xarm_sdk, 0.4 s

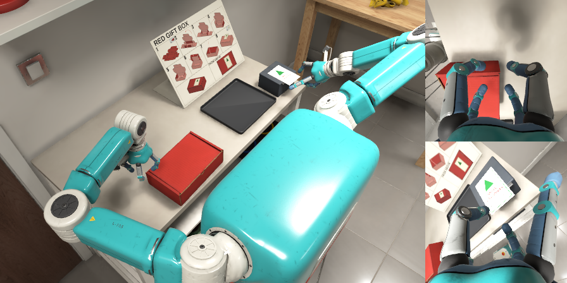R 298 -603 1003, 74 -4 -68, -67 4 -74, 35, tips 0 -25 123, 91 0 113, 0 24 123, -95 0 110. L 460 110 996, 4 0 -100, 69 72 2, 52, tips 0 33 123, 32 0 123, 0 -33 123, -33 0 123. Base. Camera -148 447 1901, 43 -48 -76, -76 -65 -2
right.set_servo_cartesian([298.2, -602.7, 1002.7, -132.5, 0.4, -93.3])
right.set_gripper_position(239)
right.move_thumb(0.0, -24.5, 123.0)
right.move_index(91.0, 0.0, 113.0)
right.move_middle(0.0, 24.3, 122.8)
right.move_ring(-95.0, 0.0, 109.7)
left.set_servo_cartesian([459.9, 110.5, 996.1, 178.6, 1.5, 136.2])
left.set_gripper_position(351)
left.move_thumb(0.0, 32.7, 123.0)
left.move_index(32.2, 0.0, 122.8)
left.move_middle(0.0, -32.7, 123.1)
left.move_ring(-32.6, 0.0, 123.1)
base.move(0.0, 0.0, 0.0)

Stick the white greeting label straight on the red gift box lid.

right.set_servo_cartesian([290.7, -614.1, 1002.0, -132.7, 0.5, -93.5])
right.set_gripper_position(241)
right.move_thumb(0.0, -24.7, 122.9)
right.move_index(94.3, 0.0, 109.9)
right.move_middle(0.0, 24.7, 122.9)
right.move_ring(-96.7, 0.0, 108.0)
left.set_servo_cartesian([459.5, 110.4, 996.5, 178.6, 1.5, 136.2])
left.set_gripper_position(352)
left.move_thumb(0.0, 33.2, 123.4)
left.move_index(32.6, 0.0, 122.9)
left.move_middle(0.0, -32.4, 123.1)
left.move_ring(-32.4, 0.0, 123.2)
